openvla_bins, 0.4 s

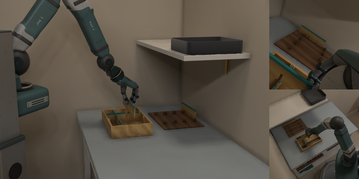R -27 56 1647, -4 92 40, 97 -6 24, 0, tips 15 40 125, 24 55 125, 7 55 126. Base. Camera 1350, 0 -97 -22

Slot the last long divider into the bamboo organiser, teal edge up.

128 135 130 130 128 123 0 128 128 128 128 128 128 128 128 128 128 128 128
